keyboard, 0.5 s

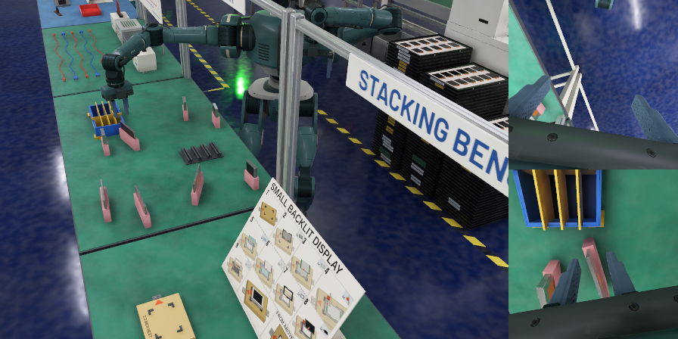R -524 848 1689, 0 100 1, 81 -1 59, 36. L 206 648 1608, 0 100 0, 99 0 -11, 110. Base. Camera 960, 0 55 83, 100 0 0

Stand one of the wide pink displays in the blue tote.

R> d18 s31 q3
